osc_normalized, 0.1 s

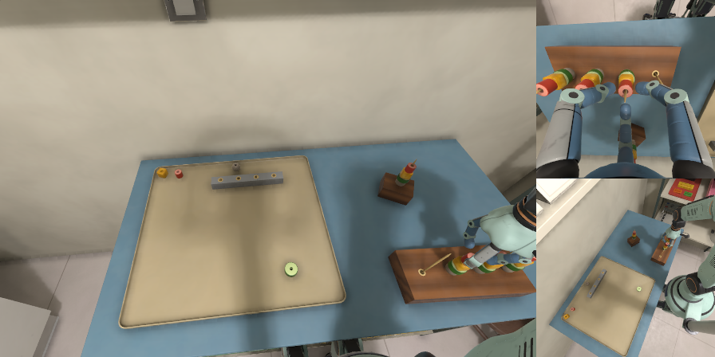R 190 -271 957, -5 -4 -100, 55 83 -6, 34, tips 0 -25 146, 22 12 147, -22 12 147. Base. Camera 50 201 1469, 61 -7 -79, -11 -99 0

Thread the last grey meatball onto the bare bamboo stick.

[0.000, 0.000, 0.076, 0.000, 0.000, 0.000, 0.52, 0.000, 0.000, 0.000, 0.000, 0.000, 0.000, 0.000, 0.000, 0.000, 0.000, 0.000, 0.000]
